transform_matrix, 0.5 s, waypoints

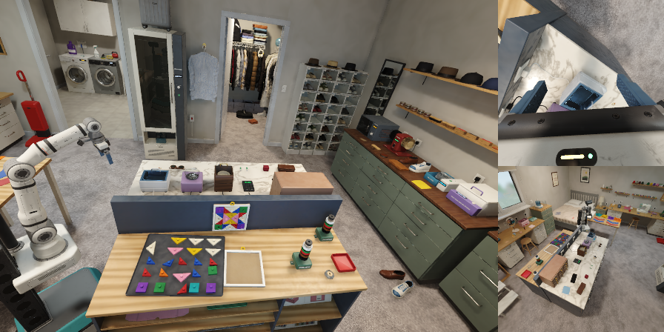R 462 3 456, 14 0 -99, 0 100 0, 110. Base. Camera 45 -1360 1255, 69 50 -53, 64 -76 13
matrix: -0.990 0.000 0.139 0.462 0.001 1.000 0.002 0.003 -0.139 0.002 -0.990 0.456; gripper: 0.110
base: 0.000 0.000 0.000

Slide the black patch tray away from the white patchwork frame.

matrix: -0.990 0.000 0.140 0.462 0.000 1.000 0.002 0.002 -0.140 0.002 -0.990 0.456
base: 0.028 -0.002 -0.100
